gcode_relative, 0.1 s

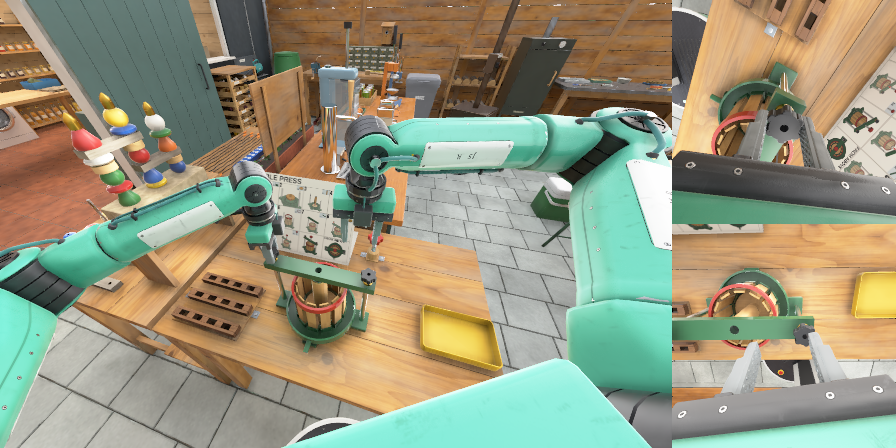R 459 -152 346, 6 -2 -100, -35 -94 0, 53. L 549 52 248, 0 -1 -100, 98 -21 0, 35. Base. Camera 136 -20 695, 72 -17 -67, -23 -97 0

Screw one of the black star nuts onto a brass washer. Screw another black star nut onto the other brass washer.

T1 G91 G1 X6.7 Y-1.1 Z-8.4 A0.1 B0.4 C7.9 S53.2
T2 G91 G1 X0.0 Y0.0 Z0.0 A0.0 B0.0 C0.0 S25.3
